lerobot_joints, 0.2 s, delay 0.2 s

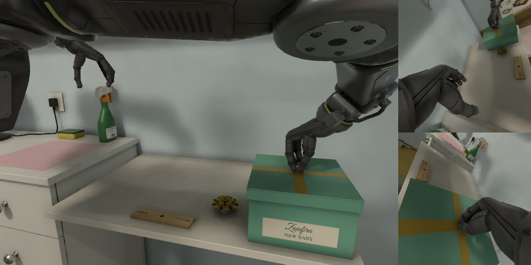R joints 81 76 -99 74 134 -61 -85, 482 -441 130, 3 3 -100, 41 91 4, 0, tips 12 35 105, 18 46 105, 3 47 106, -10 41 102, -23 42 92. L joints 110 51 -92 140 77 -67 57, 383 72 312, 0 0 -100, -80 61 0, 59, tips 12 -3 105, 18 -75 106, 3 -75 105, -11 -76 103, -23 -77 91. Torso joints 733. Base. Camera -58 -512 326, 84 50 -22, 50 -86 -2
{"right_j1.pos": 80.7, "right_j2.pos": 76.1, "right_j3.pos": -99.0, "right_j4.pos": 74.5, "right_j5.pos": 134.4, "right_j6.pos": -61.3, "right_j7.pos": -85.5, "right_grip.pos": 0, "right_thumb_x.pos": 12.3, "right_thumb_y.pos": 35.0, "right_thumb_z.pos": 104.6, "right_index_x.pos": 18.0, "right_index_y.pos": 46.4, "right_index_z.pos": 105.4, "right_middle_x.pos": 3.1, "right_middle_y.pos": 47.2, "right_middle_z.pos": 105.7, "right_ring_x.pos": -10.1, "right_ring_y.pos": 41.0, "right_ring_z.pos": 102.5, "right_little_x.pos": -23.1, "right_little_y.pos": 42.1, "right_little_z.pos": 91.7, "left_j1.pos": 109.7, "left_j2.pos": 51.5, "left_j3.pos": -92.2, "left_j4.pos": 139.8, "left_j5.pos": 77.3, "left_j6.pos": -66.9, "left_j7.pos": 57.2, "left_grip.pos": 73, "left_thumb_x.pos": 12.4, "left_thumb_y.pos": -3.5, "left_thumb_z.pos": 104.6, "left_index_x.pos": 17.8, "left_index_y.pos": -75.3, "left_index_z.pos": 105.5, "left_middle_x.pos": 3.1, "left_middle_y.pos": -75.3, "left_middle_z.pos": 105.3, "left_ring_x.pos": -10.8, "left_ring_y.pos": -75.7, "left_ring_z.pos": 102.6, "left_little_x.pos": -23.1, "left_little_y.pos": -77.1, "left_little_z.pos": 91.0, "t1.pos": 733.1, "forward.pos": 0.0, "left.pos": 0.0, "turn_left.pos": 0.0}

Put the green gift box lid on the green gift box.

{"right_j1.pos": 80.2, "right_j2.pos": 75.8, "right_j3.pos": -99.0, "right_j4.pos": 74.0, "right_j5.pos": 134.7, "right_j6.pos": -61.1, "right_j7.pos": -86.0, "right_grip.pos": 0, "right_thumb_x.pos": 13.2, "right_thumb_y.pos": 41.9, "right_thumb_z.pos": 102.4, "right_index_x.pos": 17.5, "right_index_y.pos": 42.1, "right_index_z.pos": 103.8, "right_middle_x.pos": 3.4, "right_middle_y.pos": 43.8, "right_middle_z.pos": 104.5, "right_ring_x.pos": -10.1, "right_ring_y.pos": 41.0, "right_ring_z.pos": 102.5, "right_little_x.pos": -23.1, "right_little_y.pos": 42.0, "right_little_z.pos": 91.7, "left_j1.pos": 109.7, "left_j2.pos": 51.5, "left_j3.pos": -92.2, "left_j4.pos": 139.8, "left_j5.pos": 77.3, "left_j6.pos": -66.9, "left_j7.pos": 57.2, "left_grip.pos": 74, "left_thumb_x.pos": 12.5, "left_thumb_y.pos": -3.5, "left_thumb_z.pos": 104.6, "left_index_x.pos": 17.7, "left_index_y.pos": -74.9, "left_index_z.pos": 105.5, "left_middle_x.pos": 3.0, "left_middle_y.pos": -75.5, "left_middle_z.pos": 105.3, "left_ring_x.pos": -10.7, "left_ring_y.pos": -75.3, "left_ring_z.pos": 102.6, "left_little_x.pos": -23.0, "left_little_y.pos": -77.6, "left_little_z.pos": 91.1, "t1.pos": 733.1, "forward.pos": -0.1, "left.pos": 0.0, "turn_left.pos": 0.0}
